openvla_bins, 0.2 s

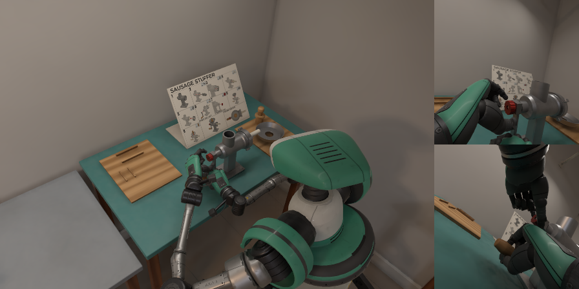R -54 142 1386, -46 -2 89, -35 -92 -20, 0, tips 17 36 122, 18 49 123, 7 45 63, -10 43 56, -22 42 51. L -35 56 1307, 50 -18 85, 51 85 -12, 28, tips 15 -17 125, 15 -77 125, 6 -43 74, -10 -41 66, -21 -39 60. Base. Camera 1070, 4 -74 -67

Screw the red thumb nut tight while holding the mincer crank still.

128 128 128 128 128 128 1 128 128 128 128 128 128 128 128 128 128 128 128 128 128 128 129 128 129 108 138 114 73 128 128 128 128 128 128 128 128 128 128 128 128 128 128 128 128 128 128
